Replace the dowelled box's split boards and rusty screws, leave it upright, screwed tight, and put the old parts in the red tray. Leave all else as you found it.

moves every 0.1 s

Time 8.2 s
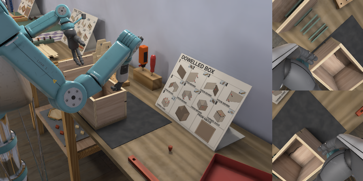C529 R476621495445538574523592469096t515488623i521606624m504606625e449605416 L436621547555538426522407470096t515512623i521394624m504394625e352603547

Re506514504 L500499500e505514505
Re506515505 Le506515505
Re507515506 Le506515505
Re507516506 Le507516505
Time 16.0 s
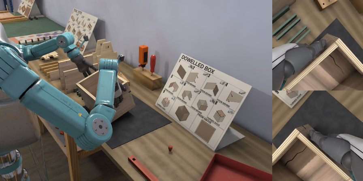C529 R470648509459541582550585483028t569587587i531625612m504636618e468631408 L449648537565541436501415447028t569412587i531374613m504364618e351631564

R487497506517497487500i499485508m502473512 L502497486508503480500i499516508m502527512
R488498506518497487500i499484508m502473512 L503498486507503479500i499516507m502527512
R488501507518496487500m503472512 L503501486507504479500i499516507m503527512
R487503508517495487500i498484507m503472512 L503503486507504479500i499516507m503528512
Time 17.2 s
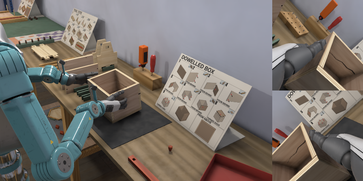C529 R471661509480518596594533514022t569587587i531620615m506630621e440648389 L449661539586518451459467415022t569412587i532380615m506370621e326647544

R490515510511493492500i498489505 L507515487504507487500i497511505
R489506509m504474510 L506506487
Ri497490505 Li497509504
Ri497491505 Lm502525509
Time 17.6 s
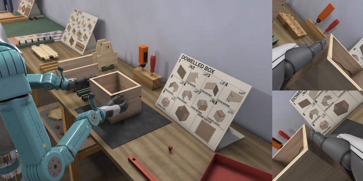C529 R471665508481514597595526515021t569587587i532618616m508628622e433651390 L449665539587514452457474414020t569412587i532382616m508372622e325650537

R489499511i497492504m501476509 L507499486i497507504m501524509
Ri497493504 Li497506503m500523509
Ri497494503m500477509 Li496506503
R495499505 L503498495i496506503m499523509
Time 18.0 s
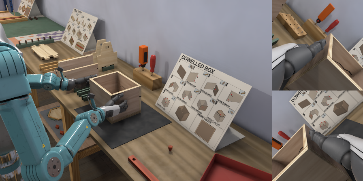C529 R471664508481514597595526515021t569587587i532619616m508628622e432651390 L449664539587514452457474414021t569412587i531381616m508372622e325651536

R504499497i496494502m499478508 L496499508i496505503m499523508
R510498491i497496502 L492499516i498504502m499521508
R511498486i499501499m498484505 L489499517i501497498m499515505
R509495486499497505500i502507497m499493502 L489495513496503503500i502494496m498504501
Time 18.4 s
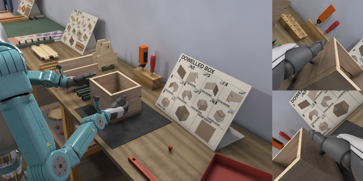C529 R475664504476512596594528520009t569587587i528615618m507609629e439647386 L445664545584512448452472417009t569412587i529384618m507392630e322646544

R507492490493498511500i502507496m499506498 L491491510492502509500i503493496m498486495
R505489496490499514500m499518494 L497488507489501514500m499480492
R505488500489499515500i501503498m499519493 L502489505488500516500m500482493
R505488502488499516500m499513494e538473504 L504489503489500516500i500499500m500490495e515474532
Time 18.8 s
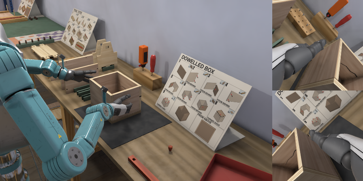C529 R477660502472519594586549515021t569587587i530621614m506626623e452638382 L444660547581519445460451423022t569412587i531379614m506372623e322637557

R506489503488499516500m500506497e535474508 L505489504489501516500e517474530
R506490504488500516500e529478512 L506489505488501516500
R506490506488500516500 L507490505488501516500
R508490506488500515500 L507491506489500516500
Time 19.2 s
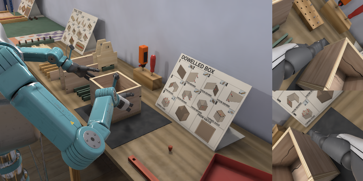C529 R479656504467528590572569505023t569587587i531622614m506630621e464629387 L447656549575528440473430433023t569412587i531378615m506370621e330627568

R509491506489499515500 L508491506489500515500
R508493506489499516500 L509492506489501515500
R508493507488500516500 L509493506488501516500
R509494507488500516500 L510494507488500516500
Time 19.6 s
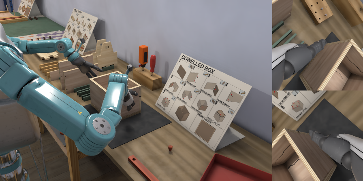C529 R483653506459534585554584492023t569587587i531622614m506630621e471624396 L450653552568534435491416447023t569412587i531378615m506370621e341623572

R510494507489500515500 L510494507489500516500
R510495507489500515500 L510495507489500516500
R511496508488500516500 L510496507489500515500
R511497508488499516500 L511498508489500515500
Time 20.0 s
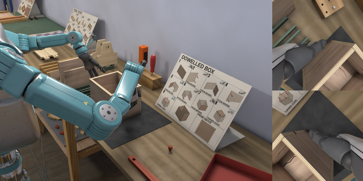C529 R487651509451537579533592477023t569587587i531622614m506630621e476620408 L454651554560537429511408461023t569412587i531378615m506370621e354619572

R510498508489499515500 L511499508489500516500
R510499509489500515500 L512499507488500516500
R509500511488501515500 L513499505489500515500
R508501512488500515500 L514501504489500515500
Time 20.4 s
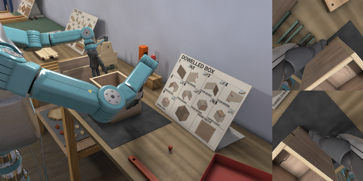C529 R490651513442537572512592462023t569587587i531622614m506630621e478615423 L459651557551537422532408477023t569412587i531378615m506370621e369614569

R507503513488500515500 L514503503489500516500
R505502510491500511500 L510502502492500512500
R502501504496500505500
L500501501500500501500
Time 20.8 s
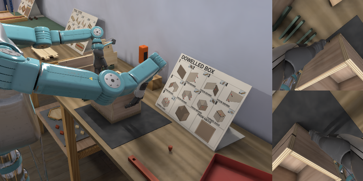C529 R492651516436536568500589454023t569587587i531622614m506630621e476609438 L462651557546536419544411486023t569412587i531378615m506370621e384607563

L500500500
hold
hold
hold
hold
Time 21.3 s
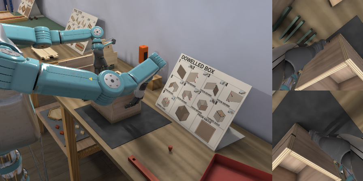C529 R492652516437536568500589454023t569587587i531622614m506630621e476609438 L462651557546536419544411486023t569412587i531378615m506370621e384607563

hold
hold
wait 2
R503506502503497497500 L503506501502503496500
R506512504506494494500 L506512503504506493500
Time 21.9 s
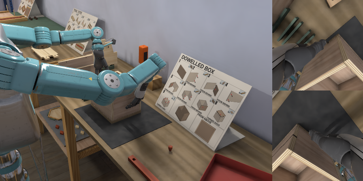C529 R492653516436536568504590456023t569587587i531622614m506630621e476609438 L463653557545536418540410483023t569412587i531378615m506370621e384607563

R507514505507493493500 L508515503505507491500
R507513505507494493500 L509513502505506491500
R505508503505496495500 L505508501503504495500
hold
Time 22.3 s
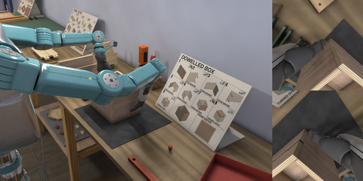C529 R495657518433536566514592464023t569587587i531622614m506630621e475610440 L465657558542536417530408476023t569412587i531378615m506370621e386608560

hold
hold
R497500504 L503500497500500499500
R492501511 L508500491
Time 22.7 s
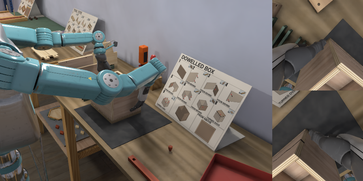C529 R494657519434536566515592464023t569587587i531622614m506630621e475610440 L466657557542536417529408475023t569412587i531378615m506370621e387608560

R488501515 L511500486501500499500
R489500514 L510500487
R493500509 L507500491
R495499507i500499501m500498501 L506499493
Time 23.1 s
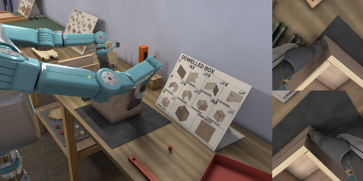C529 R491658523434537565515592463026t569587587i531624613m505634619e473610443 L469657553542538418530408473026t569412587i530376613m505367619e389608558

R495500507i500497502m500496502 L506500492m500503502
R494501508502500501500 L506501492i501504502
R493498509i501494503m500493503 L506498491i501505503m501505504
R492494509i501493504m501492504 L506494490497500498500i501506503m501507504
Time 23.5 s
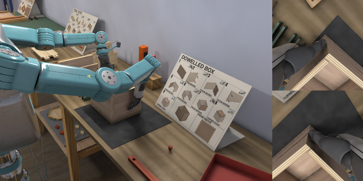C529 R491657524435539565516591461027t569588586i530626611m505635618e473609444 L470657553542540418531409472028t568411586i530373612m505364618e390608557

R489488508506500499500m501491505 L504489488499500494500i501508504m501508505
R485481505511499493500i501490506m501489506 L499482484503501487500i501510505m501510506
R480477501514498488500i501488507m501488507 L495478480507502482500t501502501i501512506m501512507
R477478499516498486500t500498502i501487508m501486508 L493479478508502481500i501513507m501514508
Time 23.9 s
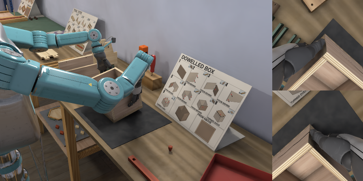C529 R487652523442543569530590469027t568589585i531628611m506636617e476614433 L467652550548543423519410461028t568410585i531372610m505363617e379613564

R477482500517498487500t501498503i500485508m500485509 L493482478508502481500t501503503i501514508m501516509
R477484501517497487500t501497503i500484509m500483509 L493484478507503480500t501504503i501515509m501517509
R476486501516497487500t501497503i500483509m500482510 L493486477507504480500i500516509m501519510
R475488500516496487500t500498503i500482509m500481510 L493488476507504480500t502505504i500518509m501520510
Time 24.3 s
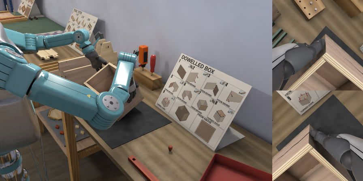C529 R483647519453544576551584483026t567590586i531627612m505635618e476619418 L463647547558544432500416446027t568411585i531373611m506364618e364618570

R475490500517495488500t502496503i500481509m501480510 L494490476507504480500t501504504i500519509m501520510
R475492501517495488500i500481509m501480510 L494492476507505480500i500519509m501521510
R475494502517494487500t502496503i501480509m501479510 L494495476507506481500t502504503i500519509m501522510
R475497502517494487500t501496503i501480509m501479510 L494497475507506481500i500520509m501522510
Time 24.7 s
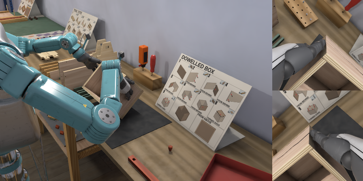C529 R478646516463542583570571495024t567590586i530625613m505633619e474623407 L458646544568542439483429432026t568412586i531376613m505367619e352622571

R475499502517493487500i501479509m501479510 L494499475507507480500t502504503i500520509m501522510
R475501502517493487500m502479509 L494501475508507480500i500520509m501522509
R475503503517493486500t503494502i501479508m502479509 L495504475508508480500m501522509
R475505503516492486500t504495502m502479509 L496506475508508480500i501520508m501522509
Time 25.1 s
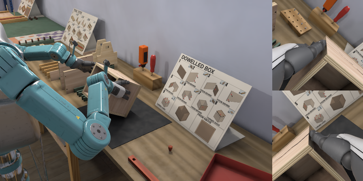C529 R474649512472536589584553505024t567587587i530622614m504631621e467630398 L453648541576535446469447421024t568413587i530378614m504370621e341629567

R476507503516491486500m503479509 L496508476508508481500m502521509
R477509504516491486500t505495502i502481508m503480508 L497509476508509481500t502502502i501519508
R476510505517491485500t503496501 L498511476509509481500
R477512505516491485500t503497501 L498513476510509481500i502518508
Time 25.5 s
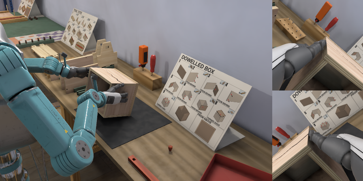C529 R471654509479527594594531513024t569586587i530621615m504629622e455639390 L450654539583527451459469414022t568412587i530379615m504371621e330638558

R478516505516491485500t503497501m503482507 L498517477510509481500t503503501m503519508
R479520506516491484500t500501500m504482507 L500521478510509481500t502502501
R480519507513491487500t500501500i502482507 L501520480508509484500i502518507
R483511509i503482507m504483507 L503512481t501502501
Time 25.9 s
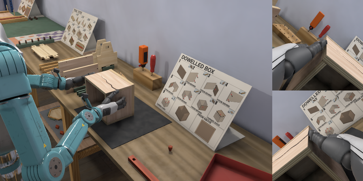C529 R468662507483517597598510516024t570586587i531621615m506629621e434649388 L447662537587517454454491411024t570414588i531379615m506371621e323649538

R486503511i502483507 L506504483t501501500i502518507m503518508
Rt499501500
R487499511t499502499m501484507 Lt500501501
Lt499500501i499517507
Lt498500501m500518507
